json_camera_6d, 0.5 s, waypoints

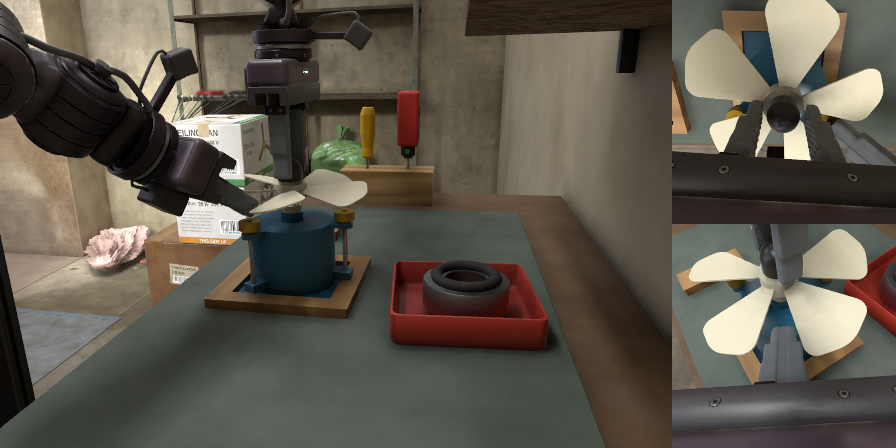R -103 -22 599, 56 36 75, 75 17 -64, 0. L -55 -71 642, 3 96 28, -29 28 -92, 38. Base. Camera 1131, -3 -96 -29
{"right": {"position": [-0.103, -0.022, 0.599], "rotation": [0.359, -0.917, 0.173, 0.748, 0.172, -0.641], "gripper": 0.000}, "left": {"position": [-0.055, -0.071, 0.642], "rotation": [0.958, 0.056, -0.283, -0.287, 0.281, -0.916], "gripper": 0.038}, "base": [0.000, 0.000, 0.000]}

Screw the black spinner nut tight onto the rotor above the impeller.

{"right": {"position": [-0.103, -0.022, 0.598], "rotation": [0.359, -0.917, 0.173, 0.748, 0.172, -0.641], "gripper": 0.000}, "left": {"position": [-0.055, -0.071, 0.643], "rotation": [0.887, 0.110, -0.449, -0.462, 0.266, -0.846], "gripper": 0.000}, "base": [-0.001, 0.000, 0.000]}
